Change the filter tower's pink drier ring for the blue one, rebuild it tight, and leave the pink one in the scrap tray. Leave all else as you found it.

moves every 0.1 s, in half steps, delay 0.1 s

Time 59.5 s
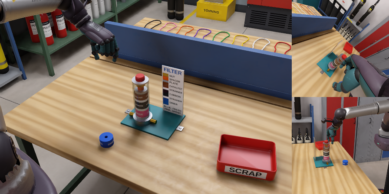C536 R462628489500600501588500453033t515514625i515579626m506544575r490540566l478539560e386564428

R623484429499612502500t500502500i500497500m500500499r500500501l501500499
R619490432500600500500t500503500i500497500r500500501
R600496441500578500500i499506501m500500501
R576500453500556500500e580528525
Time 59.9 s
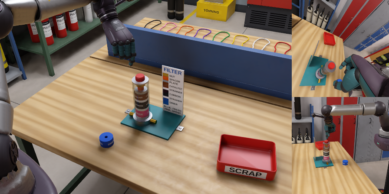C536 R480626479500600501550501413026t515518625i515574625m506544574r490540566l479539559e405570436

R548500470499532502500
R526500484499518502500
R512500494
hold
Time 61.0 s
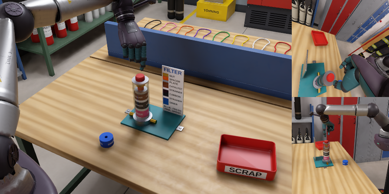C536 R486626475499600500536500407027t515518625i515576626m506544574r490540566l479539559e412572437

R498536506
R498554506500500497500
R499560504
R499556502
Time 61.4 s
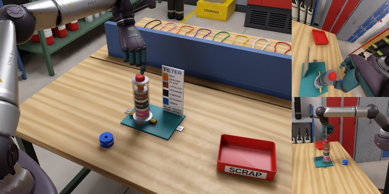C536 R486632476500600500536500407027t515518625i515576626m506544574r490540566l479539559e411575439

R500548500
R500534500
R500522500
hold
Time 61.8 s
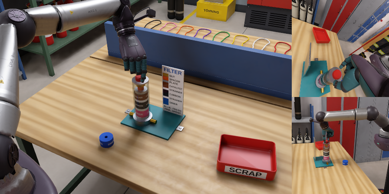C536 R486639476501600500536500407027t515518625i515576626m506544574r490540566l479539559e411578440

hold
hold
Rt499507500i500493500
Rt500514500i501487500
Rt500513500i501486500
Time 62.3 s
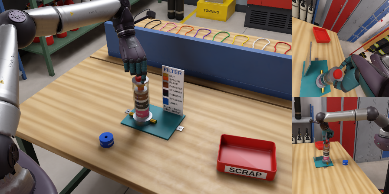C536 R486639476501600500536500407022t515521625i515573626m506544574r490540566l479539559e411578440

Rt500503499i500495499
Rt501512496i501487496m500500498r500500498l500500499
Rt502523492i503477491m500500497r500500497l500500497
Rt503529490i505472489m500500497r500500497
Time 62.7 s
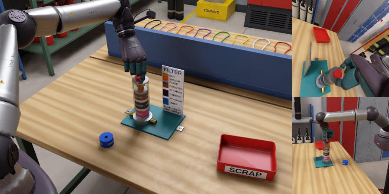C536 R486639476501600500536500407015t515526624i515567626m506544573r490540565l479539559e411578440

Rt503528490m500500497r500500497l501501497
Rt504529490i504472489m500500497r500500497
Rm500500497r500500497l501501498
Rt507528490i495472488m500500497r500500497l500500498
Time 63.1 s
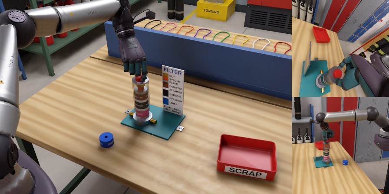C536 R486639476500600500536500407010t510529624i529564625m506544569r490540561l479540555e410578440

Rt513526490i489474488m500500497l500500498
Rt517526490i490473487m500500497r500501497l500500498
Rt513521493i496473488
R498496499t500510498i505490498m500500501r500500501l500500501
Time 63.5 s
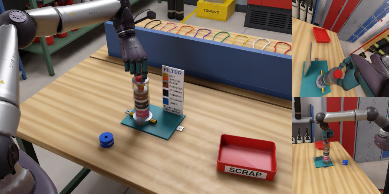C536 R487639476501600500536500407014t514526624i515565625m506544565r490540558l479540553e411578440

Rt492503499i512499501
R500494500t492501499i511502501m500500502
R501494498t493498499i506503500
R500490497t500486499i500516500m500500504r500500502l500500502
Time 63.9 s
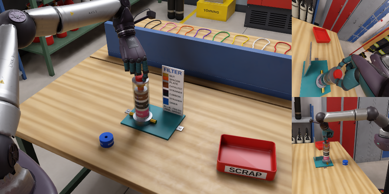C536 R486639476501600500536500407015t508526624i527567626m506544567r490540560l478540554e411578440

R500488497t505485500i495515500m500500505
R498486499t506490500i492508499m500500505r500500502
R500486500t505498500i492501499m500500503r500500502l500500502
Rm500500502r500500502
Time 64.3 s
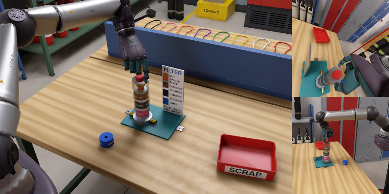C536 R486637476501600500536500407035t513512624i521580626m506544572r490540562l478540556e411577439

Ri496500500r500500502l500500502
Rt501500501m500500501r500500502
Ri498500500r500500502l500500502
Rr500500502
Rl501499501
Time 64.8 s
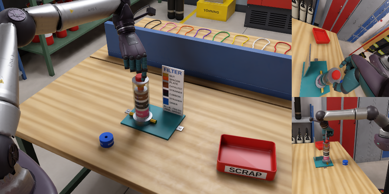C536 R486636476501600500536500407034t515513625i515580626m506544574r490540566l478540559e411577439

Rl501499501
R500504497
R500510497500498503500
R500514497
R498514499
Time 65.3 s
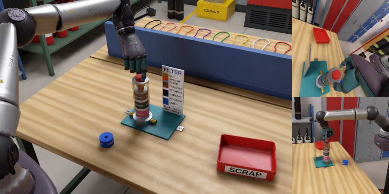C536 R486637476500600500537500407034t515513625i515580626m506544574r490540566l479539560e411577439

R500512497500500500500
R498508499
hold
hold
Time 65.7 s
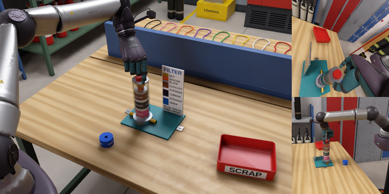C536 R486639476500600500537500407034t515513625i515580626m506544574r490540566l479539560e411577440

Rt500506500i500494500
R501500498t500512500i500488500
Rt500512500i500487500
Rt500512500i500487500
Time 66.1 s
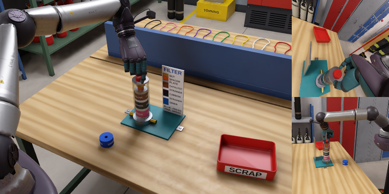C536 R486639476500600500537500407019t515523625i515570626m506544574r490540566l479539560e411577440

Rt500511500i500493500
Rt501504498i501493498
Rt502515495i503483494m500500497r500500498l500500498
Rt502525490i504474489r500500497
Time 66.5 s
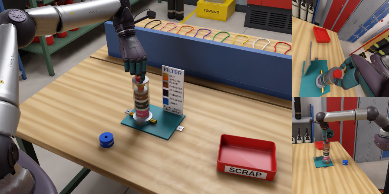C536 R486639476500600500536500407015t515525625i515566626m506544573r490540566l479539559e411577440

Rt502528490i504473489m500500497l501500497
Rt503529490i505472489m500500497r500500497
Rm500500497r500500497l501501497
Rm500500497r500500497
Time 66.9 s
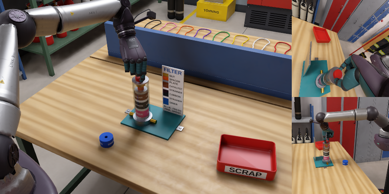C536 R486639476500600500537500407014t515526624i515565625m507544569r491540562l479539556e411577440

Rm500500497r500500497l500500498
Rm500500497r500500497l500500498
hold
Rm500500497r499501498l500501498
hold
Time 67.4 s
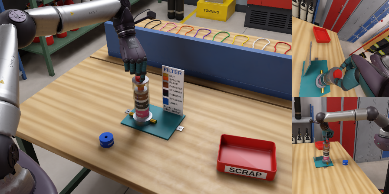C536 R486639476500600500537500407014t515526624i515565625m507544565r491540558l479540553e411577440

R498496499
R498494499m500501499r500501499l500501499
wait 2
R498494499500478500500r500502499
R498494499500458500500
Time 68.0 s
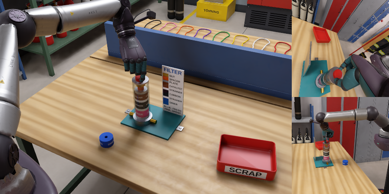C536 R486639476500600500537500407014t515526624i515565625m507545563r490541557l478541551e410577440

R498494499500440500500
R500494497502432501500
R500496497502428501500e437458471
R500496497502428501500
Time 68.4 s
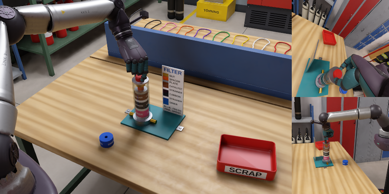C536 R486639476499600500562500422014t517526624i515565625m507545563r490543556l478541551e402572436

R498494499501428498500t500528490
R500494500501424498500
R501494498503402500500
R501496498502378501500
